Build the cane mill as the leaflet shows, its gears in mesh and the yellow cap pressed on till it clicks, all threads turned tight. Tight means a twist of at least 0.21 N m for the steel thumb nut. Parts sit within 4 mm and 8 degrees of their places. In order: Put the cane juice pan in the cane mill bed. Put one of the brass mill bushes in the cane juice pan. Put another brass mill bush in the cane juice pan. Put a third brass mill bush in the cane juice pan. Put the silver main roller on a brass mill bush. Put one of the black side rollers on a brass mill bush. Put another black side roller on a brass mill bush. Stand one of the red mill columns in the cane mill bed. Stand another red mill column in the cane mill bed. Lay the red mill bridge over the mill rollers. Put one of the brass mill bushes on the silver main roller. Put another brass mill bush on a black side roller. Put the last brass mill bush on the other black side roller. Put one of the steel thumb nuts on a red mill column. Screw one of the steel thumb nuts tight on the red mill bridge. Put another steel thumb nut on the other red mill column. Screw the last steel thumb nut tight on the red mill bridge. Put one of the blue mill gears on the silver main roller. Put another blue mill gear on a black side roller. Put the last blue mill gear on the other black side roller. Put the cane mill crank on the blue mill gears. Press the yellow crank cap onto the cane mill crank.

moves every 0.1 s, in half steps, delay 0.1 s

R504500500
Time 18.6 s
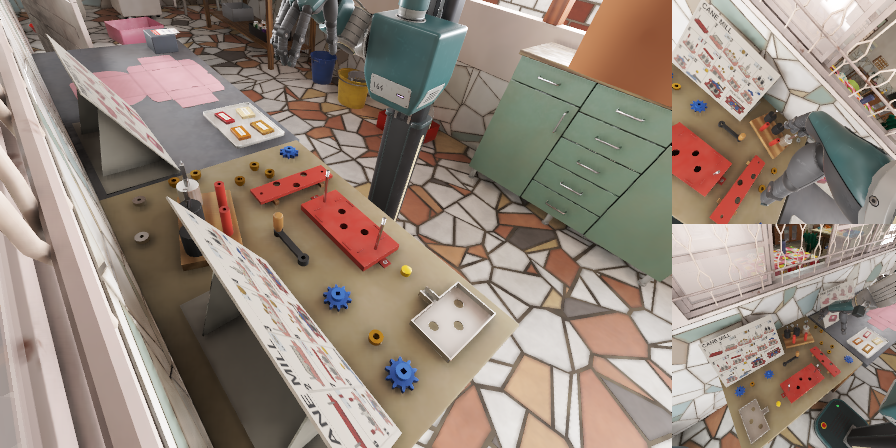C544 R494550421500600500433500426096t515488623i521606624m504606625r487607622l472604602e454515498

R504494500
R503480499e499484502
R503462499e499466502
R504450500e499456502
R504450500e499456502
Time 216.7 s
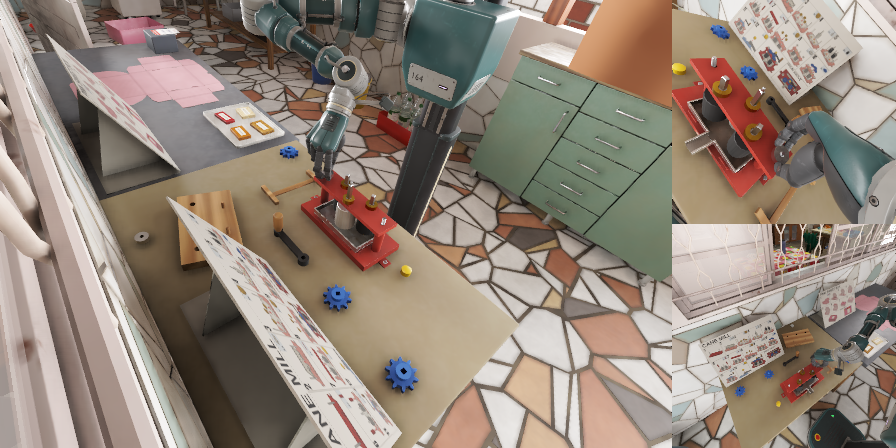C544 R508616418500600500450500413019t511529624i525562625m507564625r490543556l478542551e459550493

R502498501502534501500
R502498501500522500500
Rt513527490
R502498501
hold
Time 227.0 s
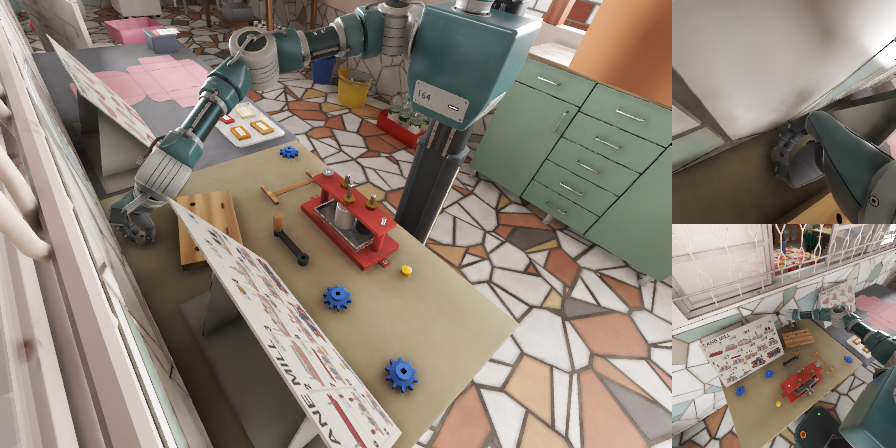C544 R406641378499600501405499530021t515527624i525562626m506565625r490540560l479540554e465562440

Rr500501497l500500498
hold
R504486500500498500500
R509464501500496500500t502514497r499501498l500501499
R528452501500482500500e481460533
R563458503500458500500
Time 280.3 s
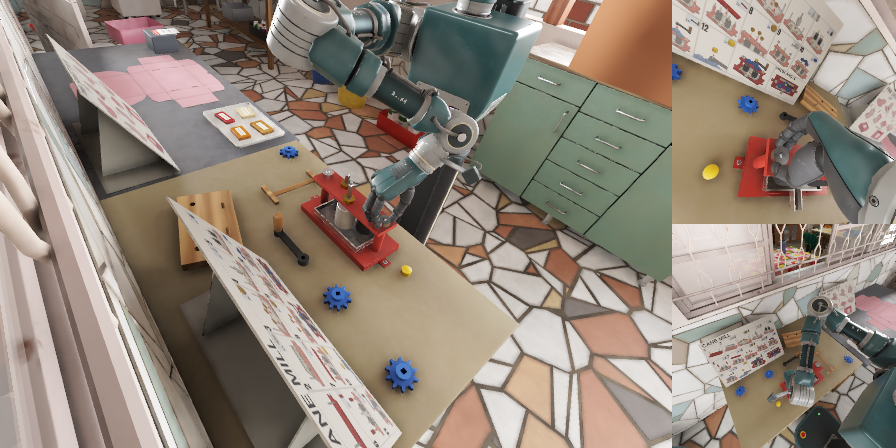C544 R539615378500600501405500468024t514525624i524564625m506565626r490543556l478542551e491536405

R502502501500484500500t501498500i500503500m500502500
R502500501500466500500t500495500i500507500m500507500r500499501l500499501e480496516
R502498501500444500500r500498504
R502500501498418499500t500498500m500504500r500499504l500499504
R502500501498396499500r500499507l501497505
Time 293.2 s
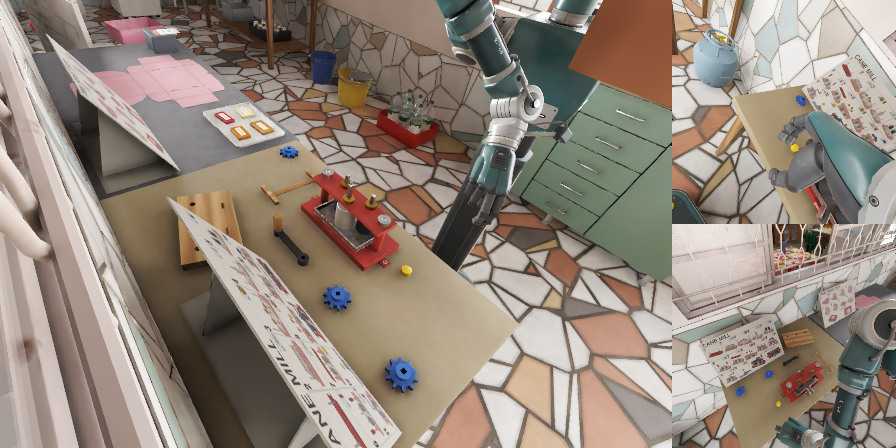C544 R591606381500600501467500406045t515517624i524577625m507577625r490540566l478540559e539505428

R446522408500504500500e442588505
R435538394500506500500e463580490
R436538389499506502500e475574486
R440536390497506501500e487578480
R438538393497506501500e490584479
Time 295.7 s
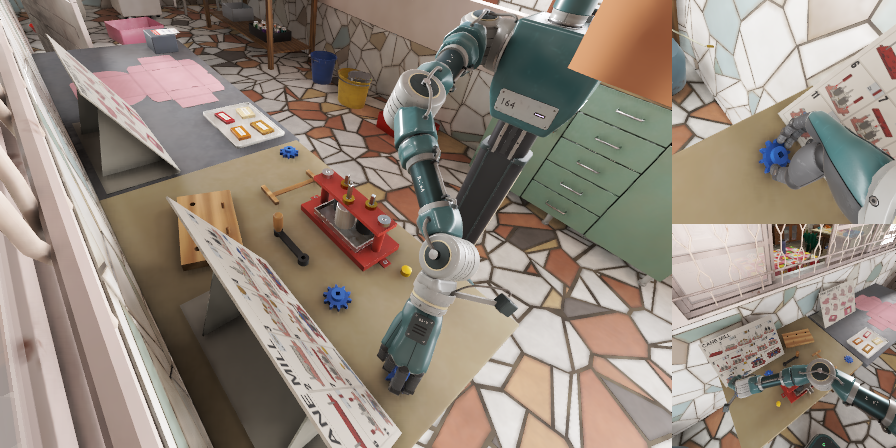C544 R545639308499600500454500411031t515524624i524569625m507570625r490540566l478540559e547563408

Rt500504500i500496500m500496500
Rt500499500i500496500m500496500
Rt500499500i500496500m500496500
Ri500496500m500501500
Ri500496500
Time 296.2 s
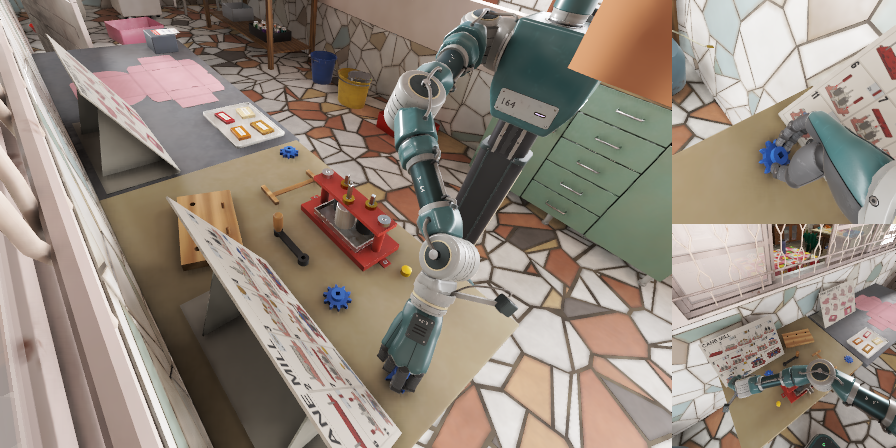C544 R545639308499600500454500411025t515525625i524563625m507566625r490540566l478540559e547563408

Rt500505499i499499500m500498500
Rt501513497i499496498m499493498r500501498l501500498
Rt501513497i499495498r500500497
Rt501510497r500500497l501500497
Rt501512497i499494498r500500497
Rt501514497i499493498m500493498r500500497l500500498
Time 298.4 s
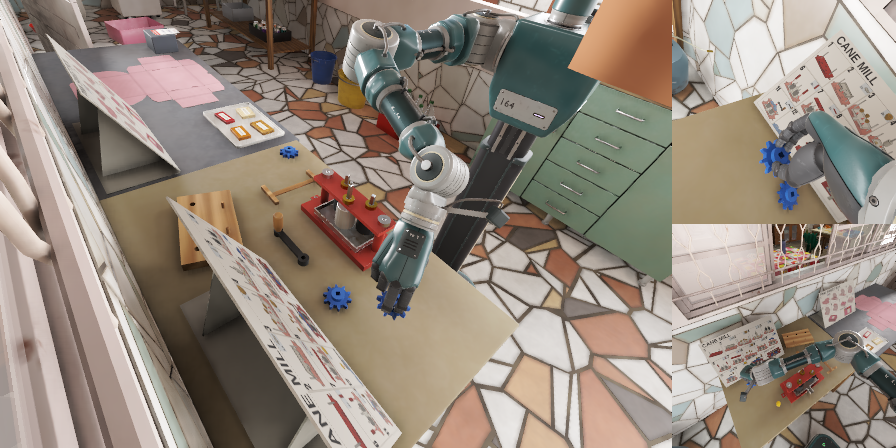C544 R537613335499600500457499410020t514528624i524562625m506563625r490543556l478541551e521547435

R471460610503496499500e454476601
R471462610e460476610
R471462610503496499500e468476612
R470460609e475478615
R470458609503496499500e484480616
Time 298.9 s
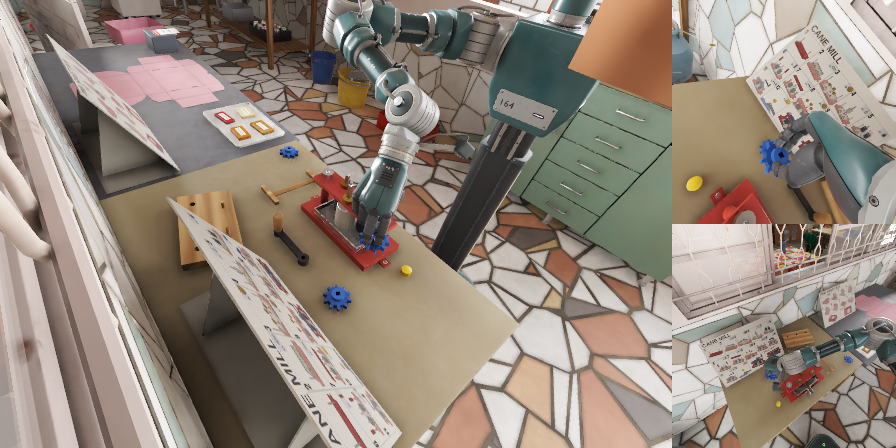C544 R529603363499600500459500409020t514528624i524562625m506563625r490543556l478541551e512540463

R473462609e492486619
R473462609501496498500e501492624
R471464607e509496625
R475476594503498499500
R484498568503498499500
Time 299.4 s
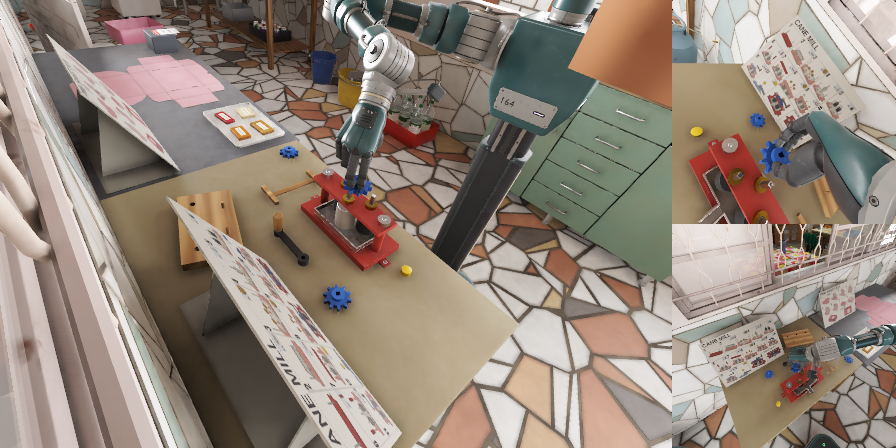C544 R521594391499600501461500408020t514528624i524562625m506563625r490543556l478541551e512538494

R492508538
R497508515
hold
hold
hold
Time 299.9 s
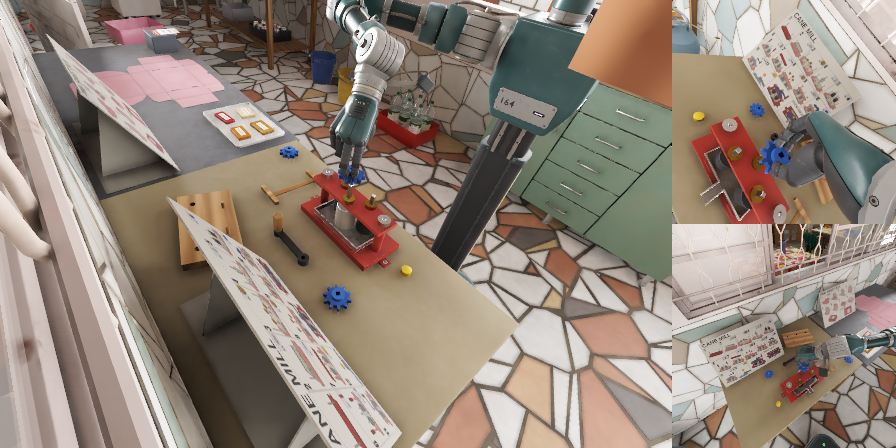C544 R520595395500600502462501407020t514528624i524562625m506563625r490543556l478541551e514540499

R506506502500498500500
R508516503497494501500
R506526502
R504528500
R503524499
R503516499
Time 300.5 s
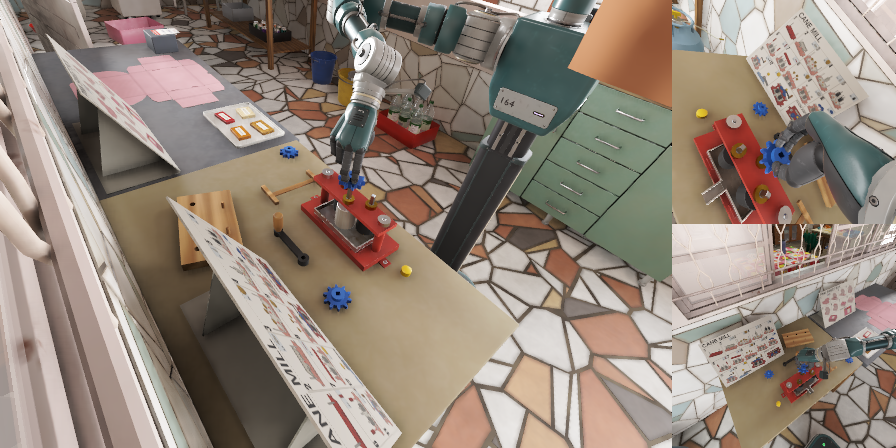C544 R521601396499600500465500407020t514528624i524562625m506563625r490543556l478541551e514542499

R503506499
hold
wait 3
R504498498
hold
hold
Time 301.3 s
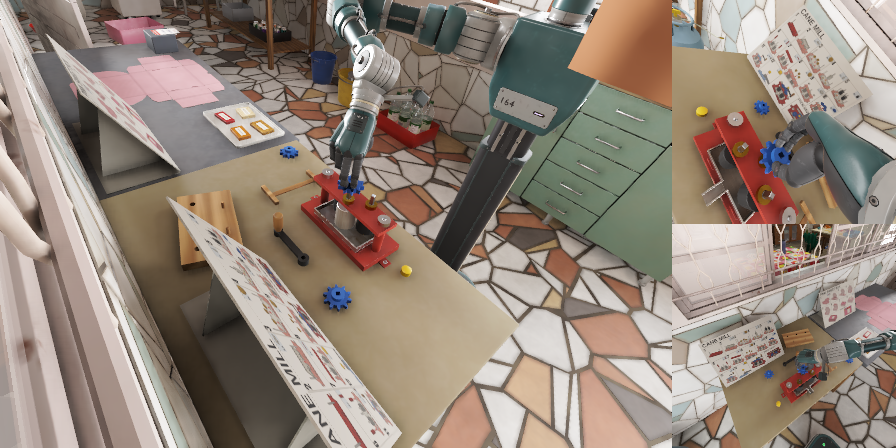C544 R521603395500600500464500407020t514528624i524562625m506563625r490543556l478541551e513543499

hold
R503518502
R503536502
R502538501
R503526499
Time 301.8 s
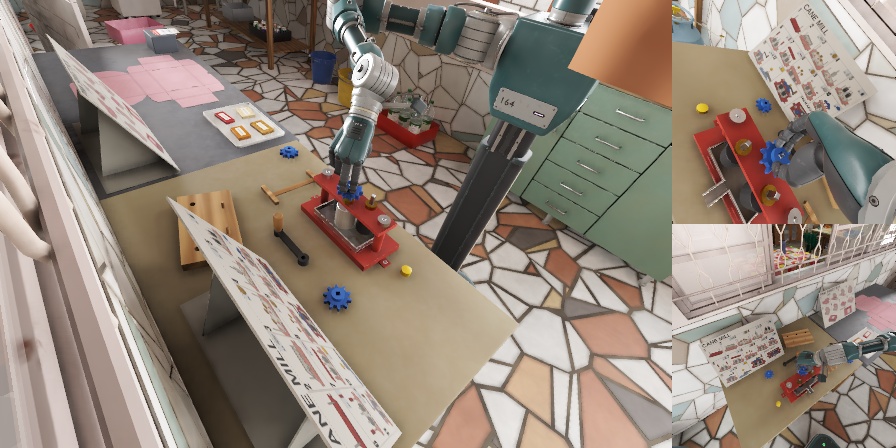C544 R521608396500600500465500407020t514528624i524562625m506563625r490543556l478541551e513545499

R504514500
hold
hold
hold
hold
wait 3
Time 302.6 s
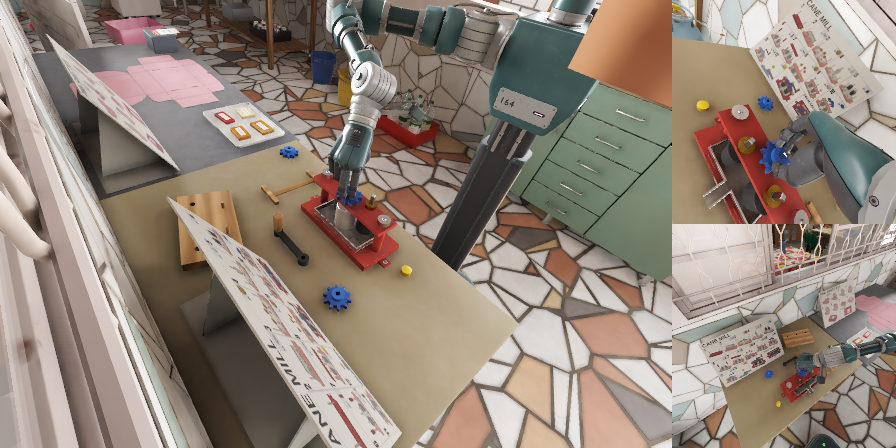C544 R521610396500600500464500407020t514528624i524562625m506563625r490543556l478541551e513546498

hold
R503500499t500514496i499494498m500493497
R503502499t500504499i500498499m500498499
Rt500499500i500501500m500501500
Rt500499500i500502500m500501500
Rt500499500i500502500m500502500
R503496499t500498500i500502500m500503500
R503474499t500494500i500508500m500507500r500499502l500500501e502484501
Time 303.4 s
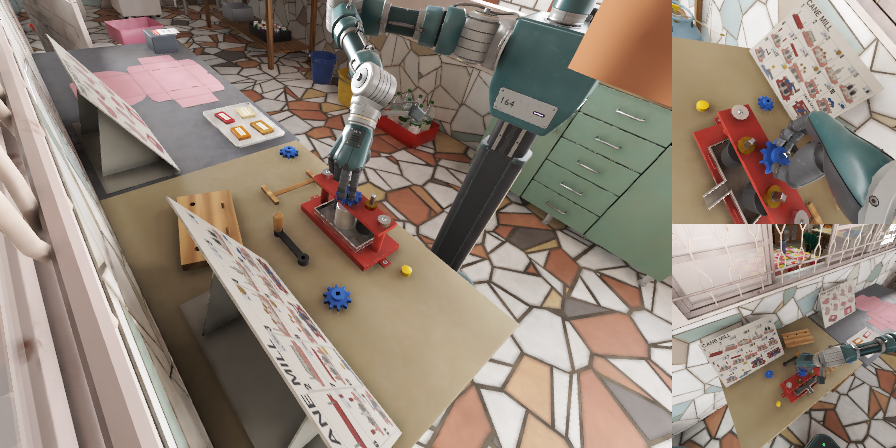C544 R521611396500600500464500407025t514525624i524564625m506566625r490543556l478541551e513546498

R503446495500504500500t501490500i500512500m500511500r500497503
R503432473500524500500t501493500r500499503l501498505
R500444448500546500500r500499506l501499503
R496488421502566501500l501498505
R494536406502576501500r500500504l500499504e492502347
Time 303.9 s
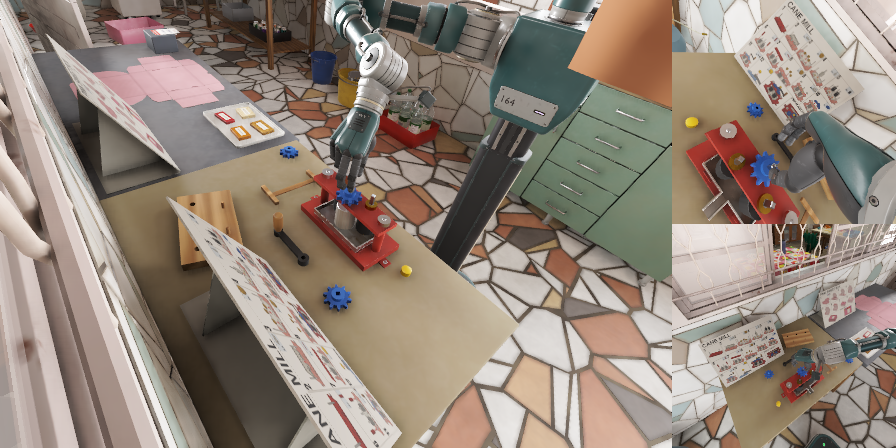C544 R520599388500600500445500417045t515517624i524576625m506577625r490541562l478540555e511540485

R495564401500572500500r500500502e503518345
R495570401499562502500r500500502e516530353
R494574406499548502500l501500501
R495576404501536503500
R494574406501526503500
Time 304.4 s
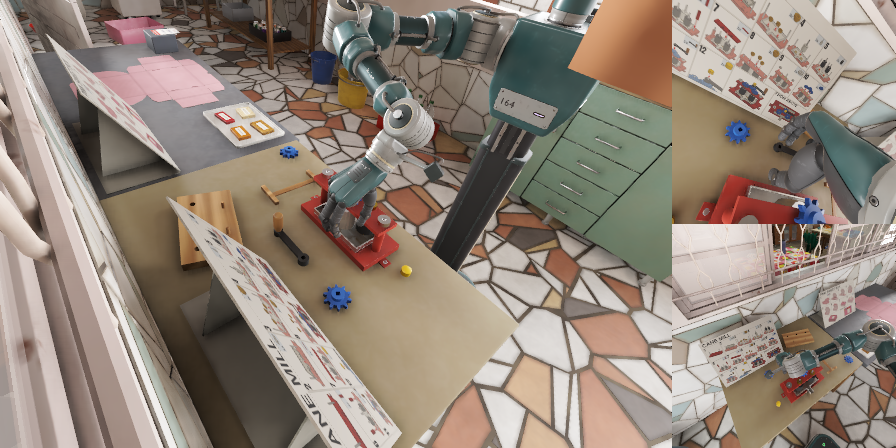C544 R518615363500600501409501458045t515516624i524577625m506577625r490541565l479539559e515548448

R496572411499518502500
R496568433499510502500
R497558460499506502500e532532451
R499536483e517518478
hold
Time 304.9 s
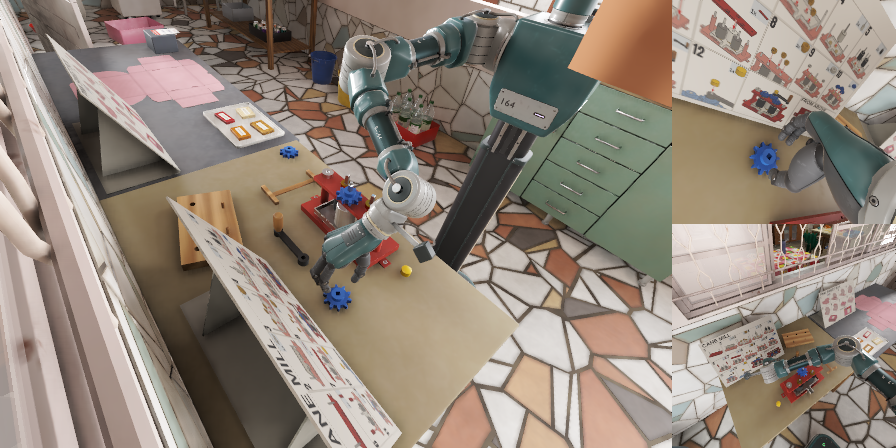C544 R516632346500600502405500469045t515516624i524577625m506577625r490541566l479539559e524558431

hold
hold
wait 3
R503500499
hold
hold
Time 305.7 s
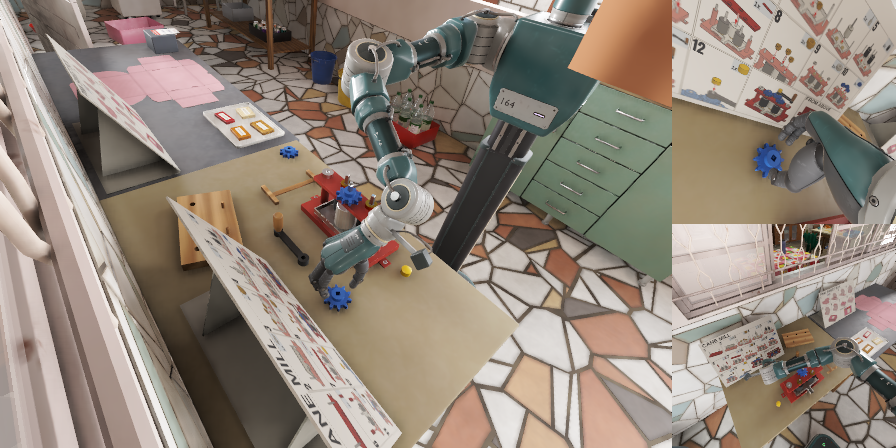C544 R516633346500600501405500469045t515516624i524577625m506577625r490541566l479539559e524558431

R503500502
hold
R503506502t500505500i500496500m500495500
R503518502
R505526503t500505500i500496500m500495500
R503526502t500504500i500496500m500495500
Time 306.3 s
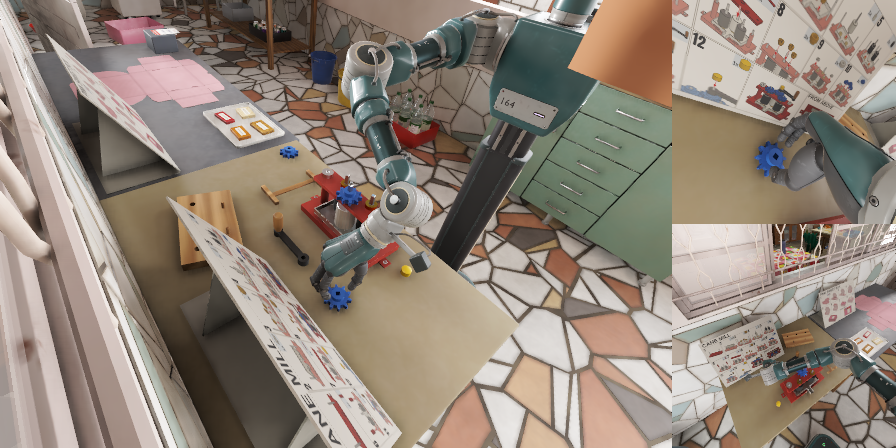C544 R517637346500600501405500469037t515521624i524573625m506572625r490541566l479539559e525560431

R502518501t500504500i500496500m501495500
Rt500504500i500496500m501495500
Rt500504500i500496500m500495500
R504500500t500504500i500496500m500495500
Rt500504500i500496500m500495500
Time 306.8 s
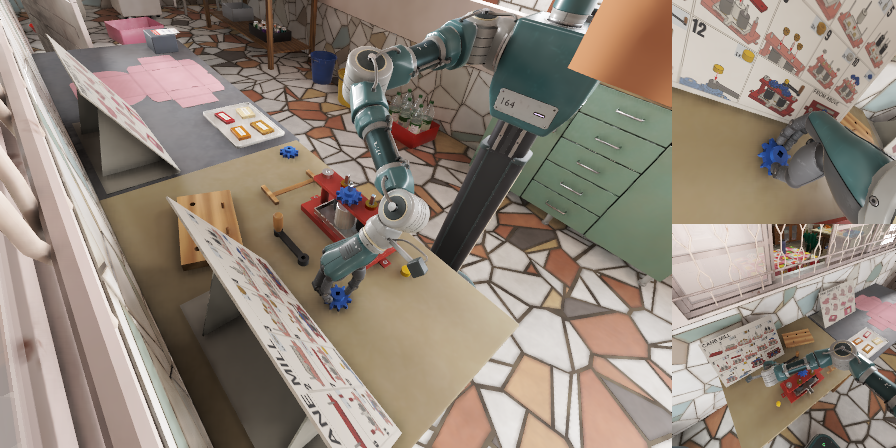C544 R516639346499600501405500469025t515526624i524567625m506565625r490541566l479539559e525562431

Rt500505500i500501500m500500501
Rt500507498i499498499m500497498
Rt501515496i499494498m499493497r500500497l500500498
Rt502520493i499490497m499489495l501500497
Ri499491498r500500497
Rt502520494i499491498m500489496r500500497l501501497
hold
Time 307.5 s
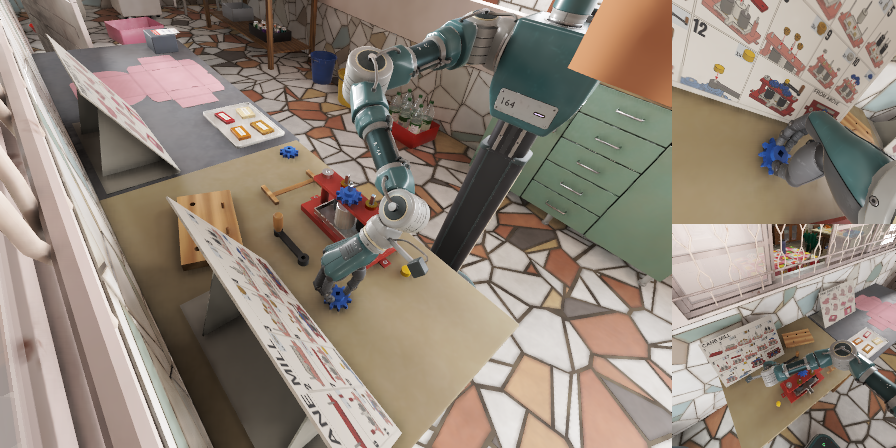C544 R517639346500600501405500469020t515529624i524565625m506564625r490541562l479539556e525562431

Rr500500497l500500498
R502488501r500501497l500500498
R503468499
R502434501r500501497l500501498e489464510
R506402506500498500500e484444514
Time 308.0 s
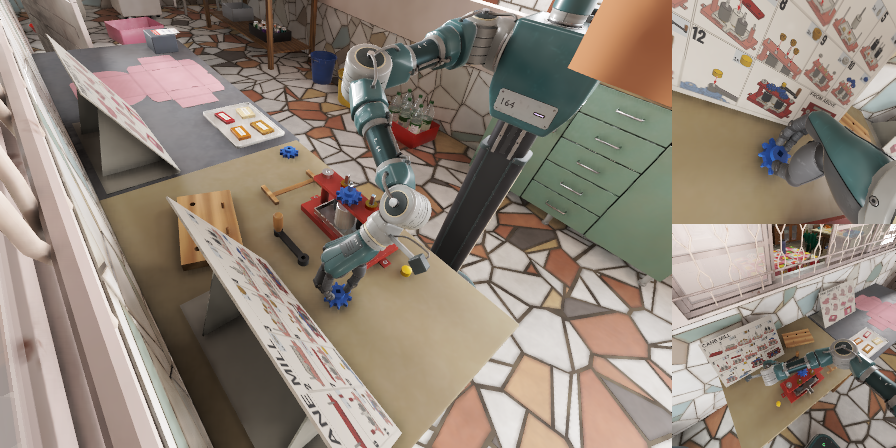C544 R517633346500600501405500469020t515529624i524565625m506564625r490542558l479540553e524558432

R511386524499488502500e473436535
R522392547500474500500i498491497r500501499l500501499e461438563
R529412576501460498500
R535432597503450499500
R540450607503444499500
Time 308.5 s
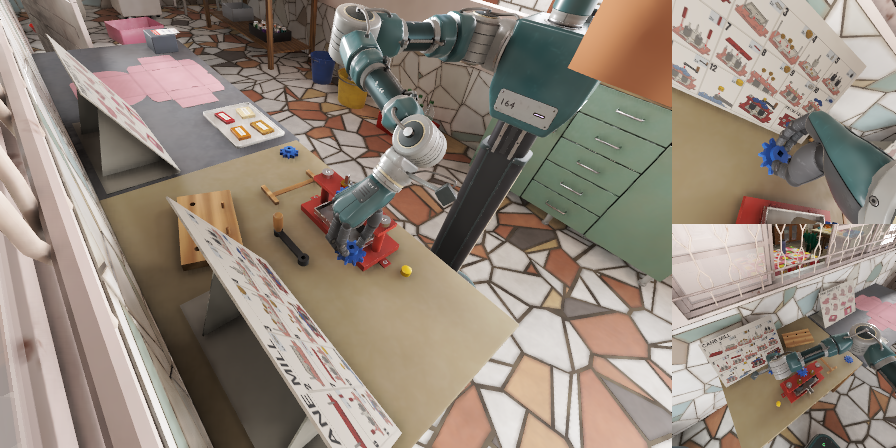C544 R522609361499600501416500446020t515529624i523565625m506564625r490542556l478541551e514544451

R544458609501440498500e473478633
R544462609501440498500e485476638
R544464609500440500500
R537480593502450501500
R527500565503464499500
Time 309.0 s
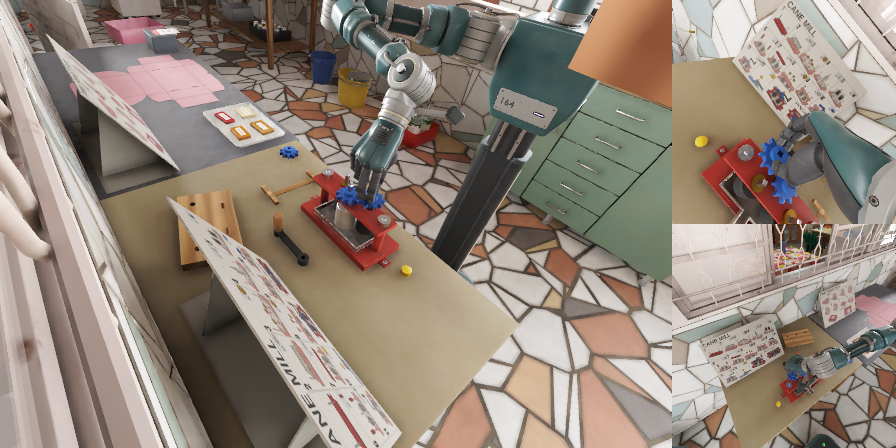C544 R532600388498600501453500412020t515529624i523565625m506564625r490542556l478541551e511540485

R516514534501480498500
R508510513501492498500
hold
R503498499
hold
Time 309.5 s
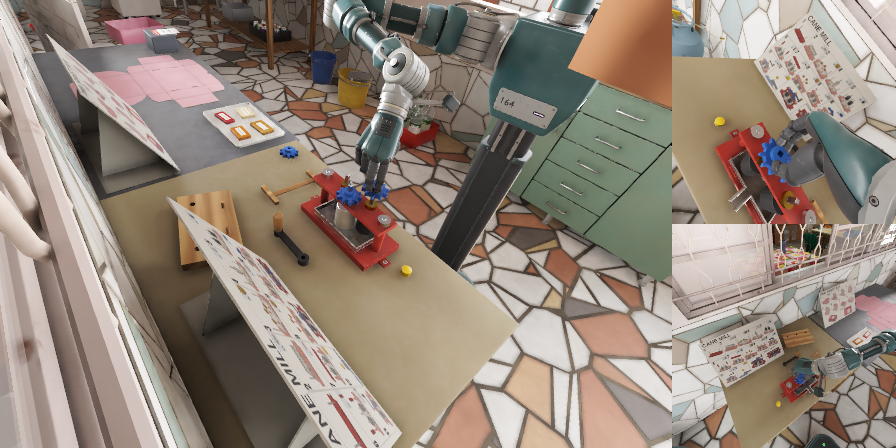C544 R533602392499600502461501408020t515529624i523565625m506564625r490542556l478541551e512541491

R503500499498498499500
R502504501498496499500
R502510501498496499500
R502514501
R503514499
R503512499
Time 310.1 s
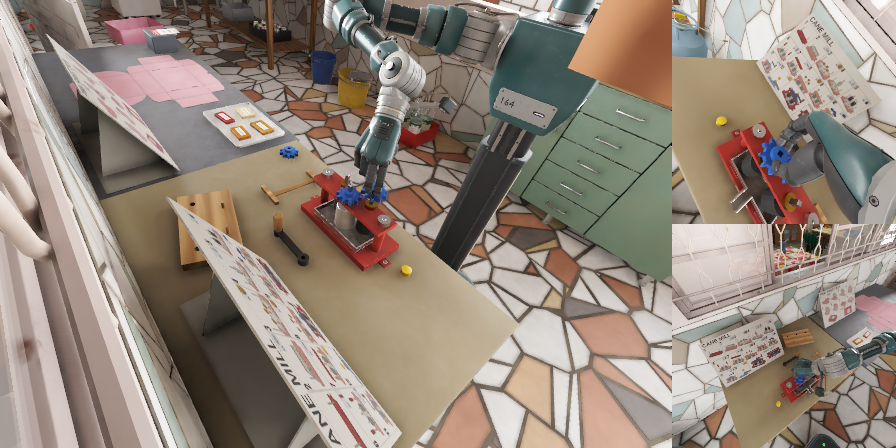C544 R533604392500600501463500407020t515529624i523565625m506564625r490542556l478541551e512543492

R503508499
hold
hold
hold
R504510500
R504520500
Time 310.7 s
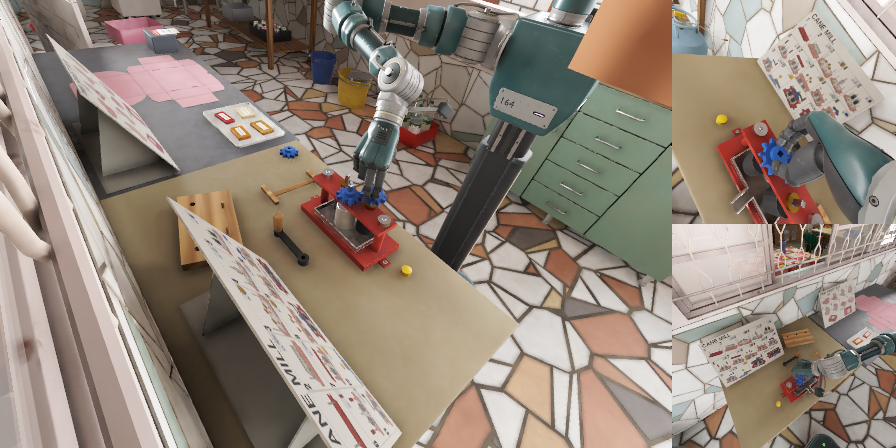C544 R533606392500600500463500407020t516529624i523565625m506563625r490542556l478541551e512544491

R504520500
R503514499t500519494r499501499l500501500
hold
hold
hold
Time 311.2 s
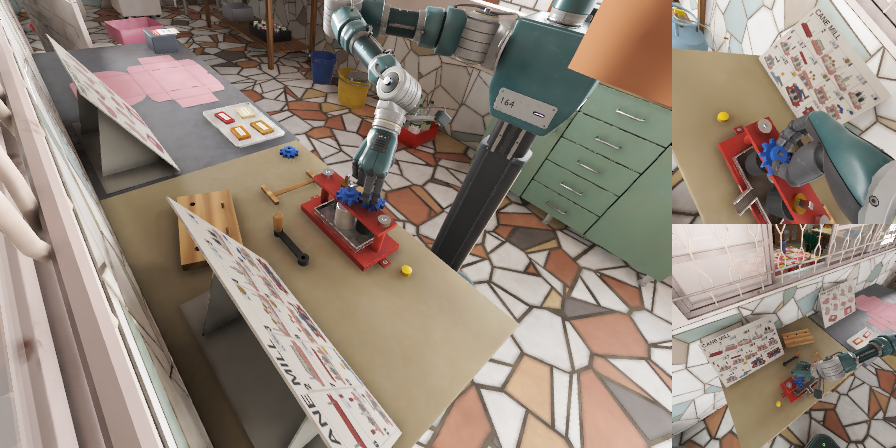C544 R533610392500600500463500407020t515529624i523565625m506564625r490543556l478542551e511546491

hold
hold
R504502500t500510497i500496499m500494498
Rt501500500i500499500m500499500
Rt500499500i500501500m500501500
Rt500499500i500502500m500502500
